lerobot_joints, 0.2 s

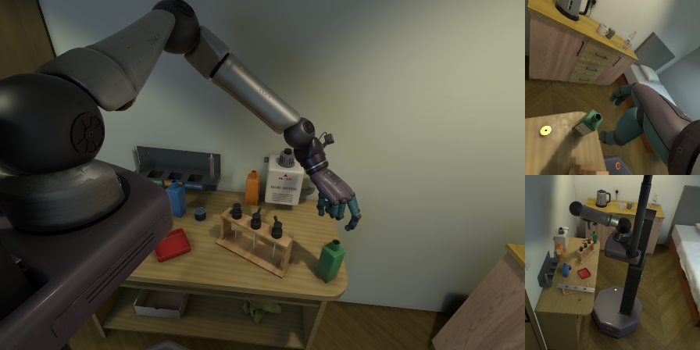R joints -10 77 -54 92 16 31 85, 440 -351 211, -6 -13 -99, -37 -92 14, 65, tips 15 7 124, 24 87 125, 6 86 125, -10 40 66, -21 39 60. Torso joints 789. Base. Camera -127 -327 676, 79 25 -55, 35 -93 8
{"j1.pos": -9.7, "j2.pos": 77.5, "j3.pos": -54.0, "j4.pos": 91.8, "j5.pos": 16.0, "j6.pos": 30.7, "j7.pos": 85.2, "grip.pos": 67, "thumb_x.pos": 15.0, "thumb_y.pos": 7.1, "thumb_z.pos": 124.4, "index_x.pos": 23.9, "index_y.pos": 86.8, "index_z.pos": 125.5, "middle_x.pos": 6.0, "middle_y.pos": 86.5, "middle_z.pos": 125.4, "ring_x.pos": -9.8, "ring_y.pos": 39.8, "ring_z.pos": 66.1, "little_x.pos": -21.5, "little_y.pos": 39.3, "little_z.pos": 60.0, "t1.pos": 789.4, "forward.pos": 0.0, "left.pos": 0.0, "turn_left.pos": 0.0}

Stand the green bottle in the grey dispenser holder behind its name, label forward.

{"j1.pos": -7.4, "j2.pos": 90.7, "j3.pos": -57.3, "j4.pos": 78.9, "j5.pos": 18.2, "j6.pos": 43.0, "j7.pos": 97.7, "grip.pos": 68, "thumb_x.pos": 15.1, "thumb_y.pos": 6.9, "thumb_z.pos": 124.4, "index_x.pos": 23.9, "index_y.pos": 86.5, "index_z.pos": 125.5, "middle_x.pos": 6.0, "middle_y.pos": 86.1, "middle_z.pos": 125.4, "ring_x.pos": -9.9, "ring_y.pos": 39.7, "ring_z.pos": 66.0, "little_x.pos": -21.0, "little_y.pos": 39.3, "little_z.pos": 59.3, "t1.pos": 789.5, "forward.pos": 0.0, "left.pos": 0.0, "turn_left.pos": 0.0}
